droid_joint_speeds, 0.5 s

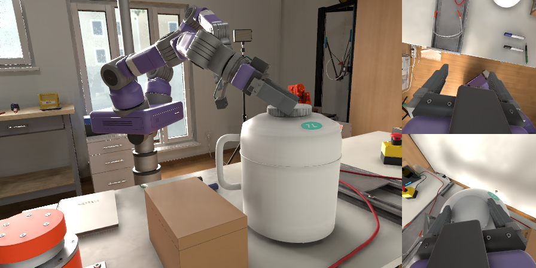R joints 8 72 -85 50 -61 -55 102, 700 -525 1063, 84 -5 -54, -5 -100 0, 86. L joints -16 40 23 96 -40 44 14, 478 -94 1081, 24 -24 -94, -70 -71 0, 94. Torso joints 277. Camera 711 -1111 1134, -33 92 -22, 94 33 -5

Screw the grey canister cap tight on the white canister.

[-0.48, 0.24, -0.27, 0.27, -0.76, 0.88, 1.57, 0.20, 0.00, 0.00, 0.00, 0.00, 0.00, 0.00, 0.00, 0.00, 0.000]
